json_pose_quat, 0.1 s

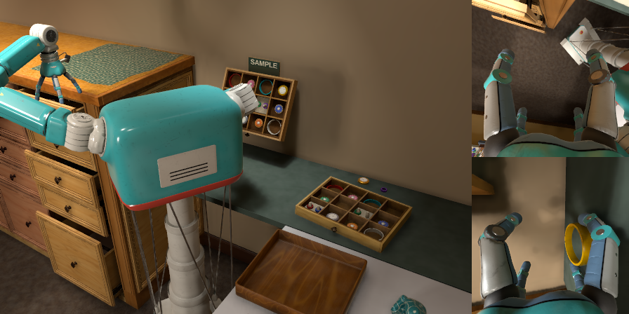R 545 -403 50, 31 -94 -18, 63 34 -70, 108, tips 0 -61 123, 61 0 123, 0 60 123, -61 0 123. L 385 291 462, 0 0 -100, 0 -100 0, 126, tips 0 73 123, 73 0 123, 0 -73 123, -73 0 123. Base. Camera -1199 376 1021, 77 -39 -50, -46 -89 -2
{"right": {"position": [0.545, -0.403, 0.050], "rotation": [0.335, 0.178, 0.746, -0.547], "gripper": 0.108, "thumb": [0.000, -0.061, 0.123], "index": [0.061, 0.000, 0.123], "middle": [0.000, 0.060, 0.123], "ring": [-0.061, 0.000, 0.123]}, "left": {"position": [0.385, 0.291, 0.462], "rotation": [0.002, 1.000, 0.000, -0.001], "gripper": 0.126, "thumb": [0.000, 0.073, 0.123], "index": [0.073, 0.000, 0.123], "middle": [0.000, -0.073, 0.123], "ring": [-0.073, 0.000, 0.123]}, "base": [0.000, 0.000, 0.000]}

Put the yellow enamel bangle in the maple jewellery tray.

{"right": {"rotation": [0.335, 0.177, 0.747, -0.547], "gripper": 0.110, "thumb": [0.000, -0.060, 0.123], "index": [0.062, 0.000, 0.123], "middle": [0.000, 0.062, 0.123]}, "left": {"position": [0.386, 0.291, 0.462]}}
